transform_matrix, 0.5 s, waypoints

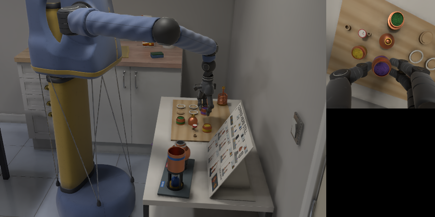R 741 -3 99, 0 0 -100, -57 82 0, 42, tips 0 -32 176, 15 33 178, -15 32 178. Base. Camera 1087 -1845 994, -28 86 -43, 95 32 2
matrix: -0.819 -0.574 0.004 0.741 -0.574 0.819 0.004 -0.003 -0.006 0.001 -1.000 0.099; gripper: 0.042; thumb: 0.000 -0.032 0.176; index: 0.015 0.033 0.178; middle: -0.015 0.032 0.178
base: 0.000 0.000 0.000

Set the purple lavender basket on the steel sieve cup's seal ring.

matrix: -0.818 -0.575 -0.002 0.734 -0.575 0.818 0.002 -0.190 0.000 0.003 -1.000 0.153; gripper: 0.028; thumb: 0.000 -0.019 0.173; index: 0.015 0.022 0.176; middle: -0.015 0.022 0.175
